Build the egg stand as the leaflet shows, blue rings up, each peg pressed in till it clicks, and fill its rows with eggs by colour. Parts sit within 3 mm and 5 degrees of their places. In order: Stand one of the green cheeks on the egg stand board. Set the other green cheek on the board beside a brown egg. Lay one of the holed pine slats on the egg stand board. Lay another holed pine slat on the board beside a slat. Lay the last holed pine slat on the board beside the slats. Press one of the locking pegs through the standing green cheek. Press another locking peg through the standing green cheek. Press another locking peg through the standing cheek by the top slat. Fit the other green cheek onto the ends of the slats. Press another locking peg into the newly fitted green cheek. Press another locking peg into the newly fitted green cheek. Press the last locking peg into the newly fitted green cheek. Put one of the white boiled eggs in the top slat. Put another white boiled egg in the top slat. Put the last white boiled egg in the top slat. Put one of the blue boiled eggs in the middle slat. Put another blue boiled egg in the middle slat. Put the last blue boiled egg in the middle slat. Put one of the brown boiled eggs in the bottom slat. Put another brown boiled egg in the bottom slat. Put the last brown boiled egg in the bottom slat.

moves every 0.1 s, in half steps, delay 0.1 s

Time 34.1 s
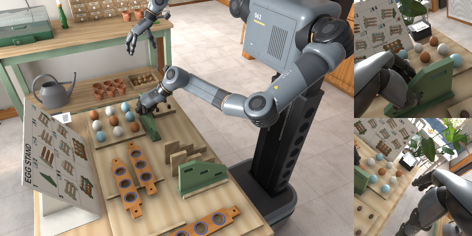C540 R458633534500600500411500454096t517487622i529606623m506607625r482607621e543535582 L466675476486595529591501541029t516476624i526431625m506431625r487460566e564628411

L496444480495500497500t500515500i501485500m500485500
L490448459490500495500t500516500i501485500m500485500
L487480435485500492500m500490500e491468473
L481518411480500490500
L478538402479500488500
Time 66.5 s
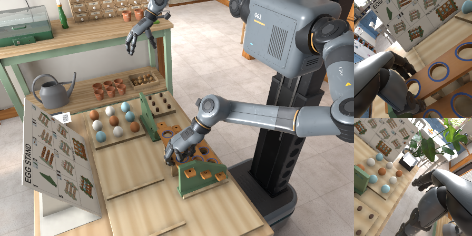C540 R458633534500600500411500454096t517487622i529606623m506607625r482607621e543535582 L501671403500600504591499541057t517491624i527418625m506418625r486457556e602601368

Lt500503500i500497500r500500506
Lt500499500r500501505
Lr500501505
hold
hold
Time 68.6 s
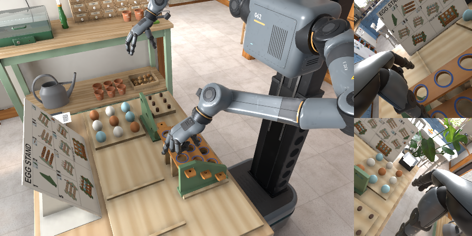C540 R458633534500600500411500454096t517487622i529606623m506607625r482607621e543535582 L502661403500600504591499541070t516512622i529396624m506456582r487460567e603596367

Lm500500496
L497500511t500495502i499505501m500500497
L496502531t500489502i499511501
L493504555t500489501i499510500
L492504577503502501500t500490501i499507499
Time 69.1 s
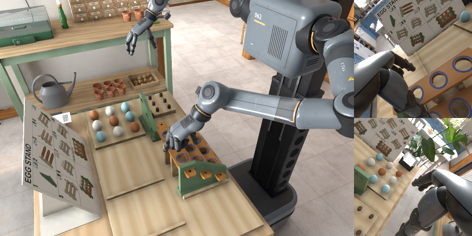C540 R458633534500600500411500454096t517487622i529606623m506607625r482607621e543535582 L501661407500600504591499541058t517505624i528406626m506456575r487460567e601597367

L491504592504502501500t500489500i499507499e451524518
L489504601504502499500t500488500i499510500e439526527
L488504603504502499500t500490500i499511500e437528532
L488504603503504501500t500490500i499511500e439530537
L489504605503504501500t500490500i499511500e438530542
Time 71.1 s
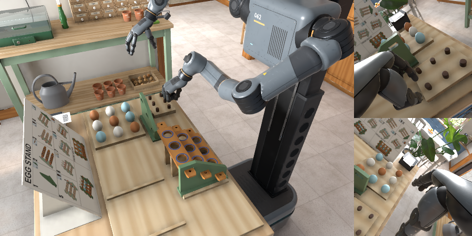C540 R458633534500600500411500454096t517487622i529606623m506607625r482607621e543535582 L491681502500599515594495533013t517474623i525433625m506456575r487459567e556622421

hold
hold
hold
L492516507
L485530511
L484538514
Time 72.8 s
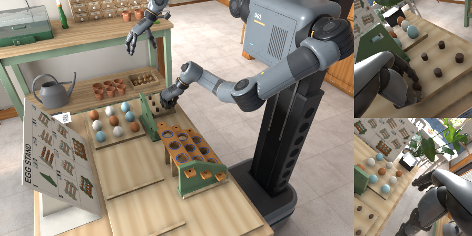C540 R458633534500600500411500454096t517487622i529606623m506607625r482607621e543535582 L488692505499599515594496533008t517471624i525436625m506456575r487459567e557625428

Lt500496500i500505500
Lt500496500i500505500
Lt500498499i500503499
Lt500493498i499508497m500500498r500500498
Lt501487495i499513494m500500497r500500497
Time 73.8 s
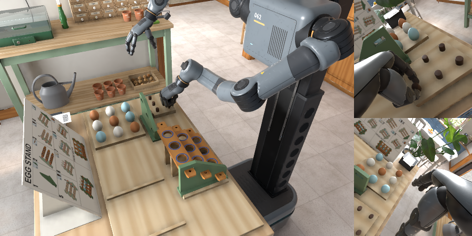C540 R458633534500600500411500454096t517487622i529606623m506607625r482607621e543535582 L488690505499599515594496533001t515466623i525441624m506456571r487459562e556624427

L511436439500494500500e504480435
L517444418502492499500t505486496m500500497r500499497e513480420
L519452407502492499500e524482414
L522460402499492498500i499515494m500500497r500499498e533486415
L526462401499492498500e540484417
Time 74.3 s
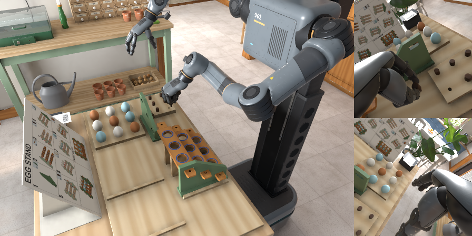C540 R458633534500600500411500454096t517487622i529606623m506607625r482607621e543535582 L491673486498599516592496539001t515466623i525441625m506456566r487458558e559620410

L530468401502492499500e549484418
L535472402502492499500t505486496m500499498r500499499e556484420
L541482402499492498500e563484424
L547488402499490498500e571482428
L552494403500490500500e579482433
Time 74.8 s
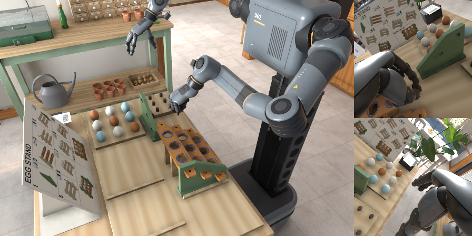C540 R458633534500600500411500454096t517487622i529606623m506607625r482607621e543535582 L500666460497599517589495545002t516466623i525441625m506455563r486457556e573616388

L555498406500492500500e587480437
L556500408502492499500e591474444
L556502408502490499500e594468452
L556502408500490500500e595460457
L555500406500492500500
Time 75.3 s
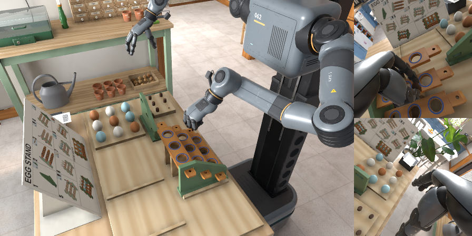C540 R458633534500600500411500454096t517487622i529606623m506607625r482607621e543535582 L515665435495598518585495553002t516466623i525441625m506455563r486457556e596609372

L554500408502492499500
L556500408501492497500
L556502408499492498500
L554504408500492500500t506486496
L553512413500490500500
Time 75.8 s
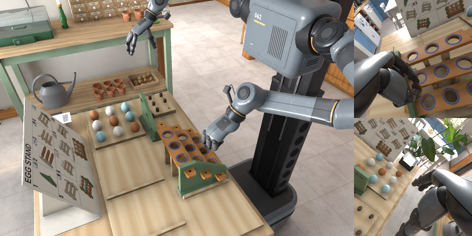C540 R458633534500600500411500454096t517487622i529606623m506607625r482607621e543535582 L529666410494598518580494559002t516466623i525441625m506455563r486457556e623595365

L549522420500492500500
L537542446502494499500e534476506
L519556475e504508501
L505552496500498500500
L497540505
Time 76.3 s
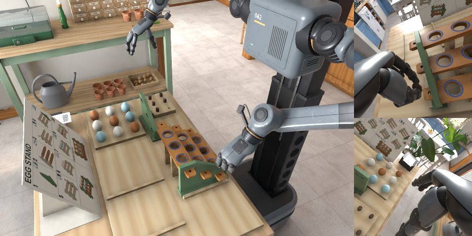C540 R459633534500600500411500454096t517487622i529606623m506607625r482607621e543535582 L538675395493598519577493563003t517467623i525441625m506455563r486457556e635586367

L496522508
hold
hold
hold
L497508505
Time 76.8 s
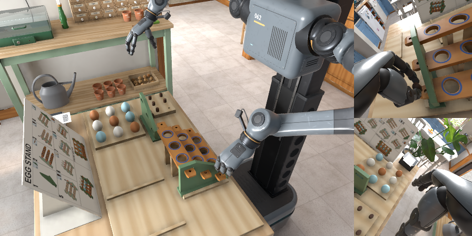C540 R458633534500600500411500454096t517487622i529606623m506607625r482607621e543535582 L538679397493598519577493564003t517467623i525441625m506455563r486457556e634591367

L495514510
L496516508
L497510503
L501504502
L501502502
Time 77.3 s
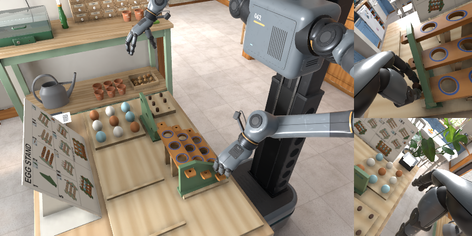C540 R458633534500600500411500454096t517487622i529606623m506607625r482607621e543535582 L537682398493598519577493564003t517467623i525441625m506455563r486457556e632594367

hold
hold
L498502501
L498504501
L498506501
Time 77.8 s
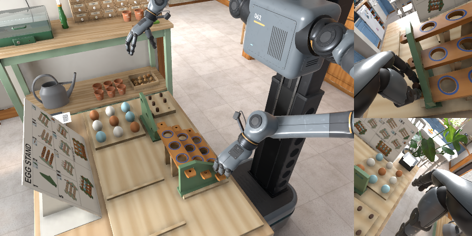C540 R458633534500600500411500454096t517487622i529606623m506607625r482607621e543535582 L537682398493598519577493564003t517467623i525441625m506455563r486457556e632594367

L500506500
L500504500
hold
hold
L500504500t503482494i498518493
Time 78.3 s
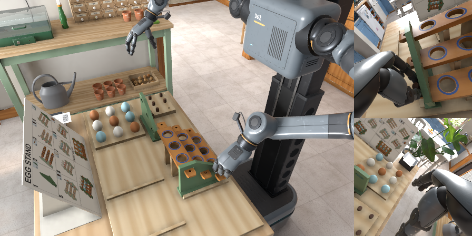C540 R458633534500600500411500454096t517487622i529606623m506607625r482607621e543535582 L537684398493598519577493564003t517467623i525441625m506455563r486457556e632595367

L500506500501500497500t505473489i498526487m500500501
L500510500t505472488i498527486
L500512500499500498500t506471488i498528485
L502516499t507472488
L502518499
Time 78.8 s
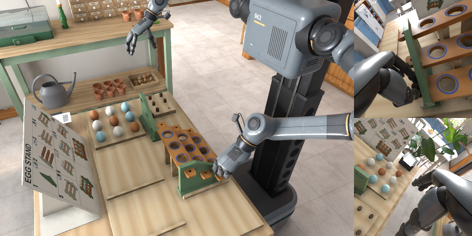C540 R458633534500600500411500454096t517487622i529606623m506607625r482607621e543535582 L537685398494598519577493564001t515466623i524442624m506455564r486457556e631596367

L502518499
L501522497
L501524497
L501524497
hold
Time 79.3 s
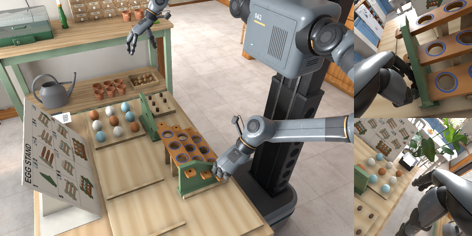C540 R459633534500600500411500454096t517487622i529606623m506607625r482607621e543535582 L536687399494598519577493563000t514466623i524442624m506455564r486457556e631598367

L503518497t506472488i498527486m500500499
L503514497
L503510497
L503506497
L503504497
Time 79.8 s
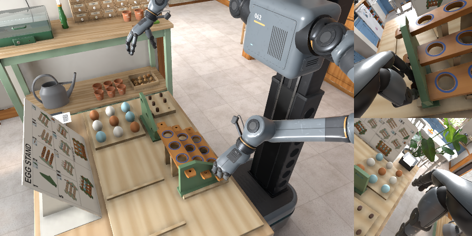C540 R459633534500600500411500454096t517487622i529606623m506607625r482607621e543536582 L536687399494598519577493563000t513465622i524443624m506455563r486457556e631598367

hold
hold
hold
L503500495t504486495i499514494
L503498495t501500500i500501500
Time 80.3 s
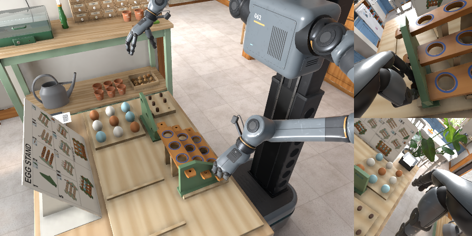C540 R458633534500600500411500454096t517487622i529606623m506607625r482607621e543536582 L536687399494598519577493564000t512465622i524443624m506455563r486457556e631598367

L503496495t500501500i500499500
Lt500501500i500498500
L503496495t500501500i500498500
L503494495t500502500i500498500
L509482489t502506500i501494500m500501504r500501504
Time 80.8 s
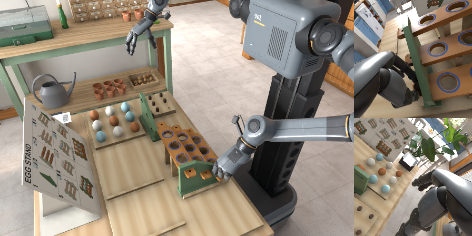C540 R458633534500600500411500454096t517487622i529606623m506607625r482607621e543535582 L537686398494598519577492564004t512468623i525439625m506455563r486457556e631597367

L515468480t503506501m500502507r500502506
L516444480t503504501m500501508r500503507
L508426493500502500500m500500506r500501506
L486432528500506500500t502501500m500499505
L462452563500508500500t501500500r500500502e461514492
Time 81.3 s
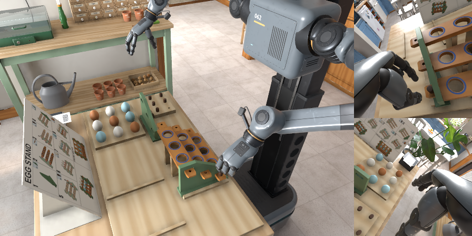C540 R459633534500600500411500454096t517487622i529606623m506607625r482607621e543535582 L539673395494598519577493563012t516474624i525434625m506456572r487460565e636586367

L446474584499508498500m500500502r500500501e435548488
L441490589497508499500e417564492
L444498591498508501500r500500501
L446498590498508501500
L446500590498510501500
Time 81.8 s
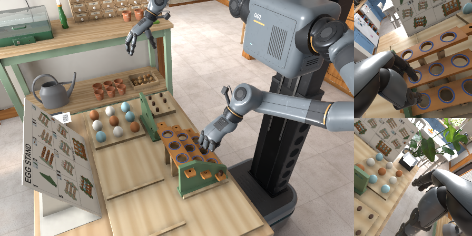C540 R458633534500600500411500454096t517487622i529606623m506607625r482607621e543535582 L525668417496598518582493557013t516474624i525434625m506456575r487460567e620597366

L444498591500510500500e403552526
L442498591500508500500e401544533
L444500591498508501500e404540541
L444500591498508501500e408536548
L444500591501508502500e412526553
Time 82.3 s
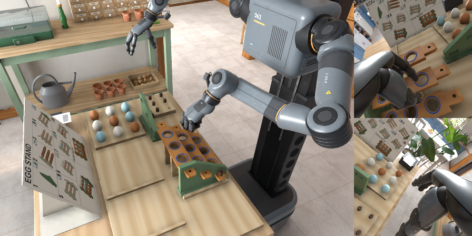C540 R458633534500600500411500454096t517487622i529606623m506607625r482607621e543535582 L511668442497599517586494550013t516474624i525434625m506456575r487460567e594612374

L446502590501510502500
L446504590498510501500
L443506589498508501500
L443510589501508502500e431508572
L445516588501510502500e438504573
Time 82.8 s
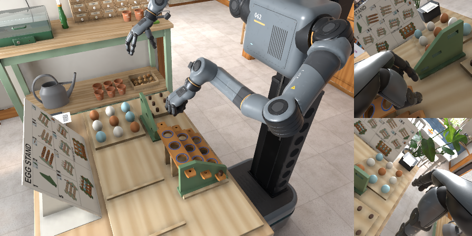C540 R458633534500600500411500454096t517487622i529606623m506607625r482607621e543535582 L496669466499599516590494543013t516474624i525434625m506456575r487460567e572618391

L447518587501510502500e444504578
L448520585501508502500e451504582
L449522580501508502500e460502581
L456526570501506502500e470502573
L465526554501506502500
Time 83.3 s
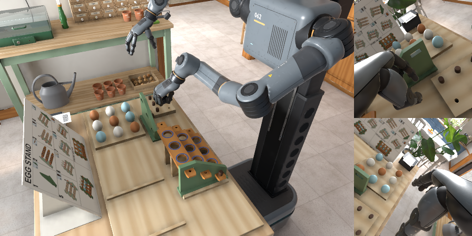C540 R458633534500600500411500454096t517487622i529606623m506607625r482607621e543535582 L483674487500599515593495536013t516474624i525434625m506456575r487460567e557618412

L477530533501504502500
L489530516
L495520504501500502500
hold
hold
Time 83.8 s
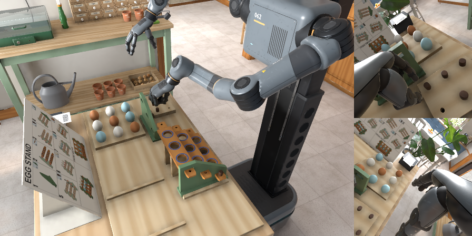C540 R458633534500600500411500454096t517487622i529606623m506607625r482607621e543535582 L477681496499599515594496533013t516474624i525434625m506456575r487460567e554620423

hold
hold
L494516506
L485532513
L484540516
L487538513e492496528
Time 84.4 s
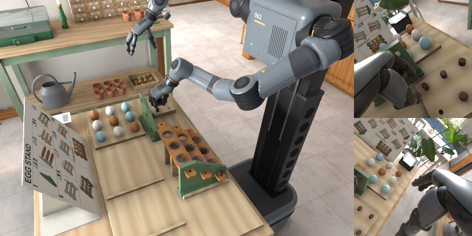C540 R458633534500600500411500454096t517487622i529606623m506607625r482607621e543535582 L476684497499599515594496533013t516474624i525434625m506456575r487460567e555621426

L492532507e489488518
L496522501e493492511
L500512500e497498505
L500502500500500500500
hold
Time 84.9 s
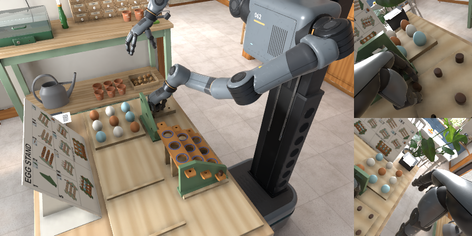C540 R458633534500600500411500454096t517487622i529606623m506607625r482607621e543535582 L474692499499599515594496533013t516474624i525434625m506456575r487460567e553620430

hold
Lt501497500i500502500
L502500499t501495500i500504500
Lt500495500
Lt500496500i500504500
Lt500496500i500504500
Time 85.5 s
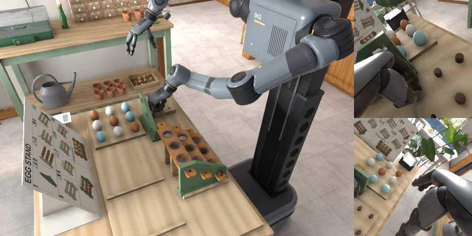C540 R458633534500600500411500454096t517487622i529606623m506607625r482607621e543535582 L474692499499599515594496533008t517470624i525436625m506456575r487460567e553620430

Lt500496500i500504500
Lt500498499i500502499
Lt501493497i500507497m500500498r500500498
Lt501487495i499512495m500500497r500500497
Lt502485495i499514495m500500497
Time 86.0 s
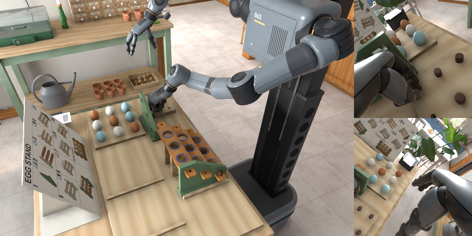C540 R458633534500600500411500454096t517487622i529606623m506607625r482607621e543535582 L474692499499599515594496533004t517467624i525439625m506456575r487460567e553620430

L500496500m500500497r500500497
L500472500m500500497r500500497e484472491
L503444495t504487496m500500497r500500497e479456475
L513428475500498500500m500500497r500500497e489458447
L523424450502496499500e501468426
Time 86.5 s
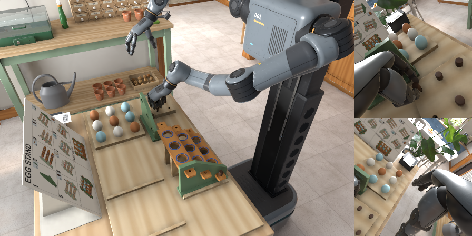C540 R458633534500600500411500454096t517487622i529606623m506607625r482607621e543535582 L474688499499599515594496533001t515465622i525440624m506456570r487460562e551615428

L532426430504494499500m500500497r500499497e514476411
L537432420504492499500e530488408
L539438415502492499500m500500497r500499498e538490411
L539440415502492499500e539482415
L540446413502492499500e545476415
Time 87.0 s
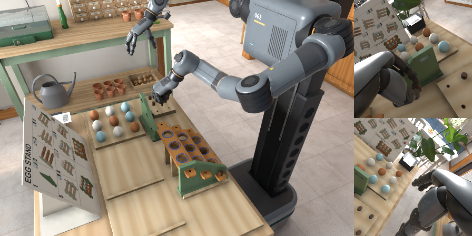C540 R458633534500600500411500454096t517487622i529606623m506607625r482607621e543535582 L482667481498598517592495539001t515466623i525440624m506456565r487459558e556609405

L543454409502492499500t505487496m500499499r500499499e555480418
L546466404504492499500e564482421
L547476402504492499500e572482425
L549488399502490499500e580484431
L548496397502490499500e587482437
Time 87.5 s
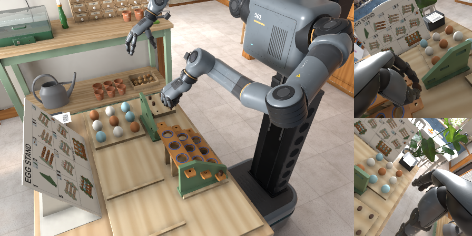C540 R458633534500600500411500454096t517487622i529606623m506607625r482607621e543535582 L492657459496598520589495545002t516466623i525440624m506455563r486457556e571604383

L546500398504490499500e591480444
L547500400504492499500e595476451
L549502399502492499500e598472459
L549502399503490501500e599464467
L547500400503490501500e597460476
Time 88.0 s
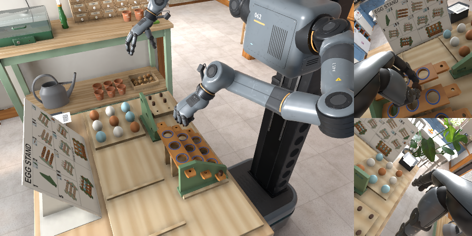C540 R458633534500600500411500454096t517487622i529606623m506607625r482607621e543535582 L506656430494597523585493553002t516466623i525440624m506455563r486457556e596598369

L547500400503492501500e596456485
L547502402503492501500e594452492
Re502500499 L547504402504490499500e584446499
L545508403504490499500
L542520410503492501500
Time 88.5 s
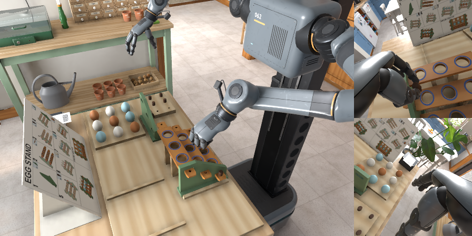C540 R458633534500600500411500454096t517487622i529606623m506607625r482607621e542535582 L518656403491596525580492560002t516466623i525440624m506455563r486457556e622586365

L528540438503494501500
L515556470
L502554493500498500500
L496542506
L496522508
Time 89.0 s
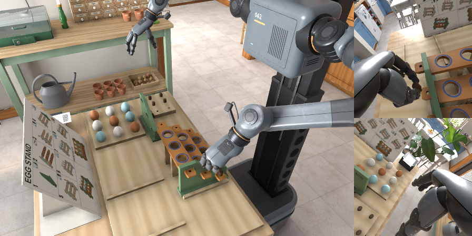C540 R458633534500600500411500454096t517487622i529606623m506607625r482607621e543535582 L525667389489596527577491563002t516466623i525440624m506455563r486457556e630585366

hold
hold
hold
L500500500t506487496
L499506503
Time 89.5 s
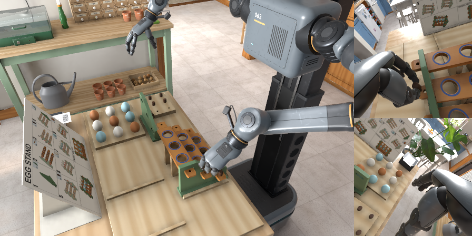C540 R459633534500600500411500454096t517487622i529606623m506607625r482607621e543535582 L524669390489596526577491563002t516466623i525440624m506455563r486457556e629587366

L496512506
L496516508
L497512505
L499508503
Lt502487496
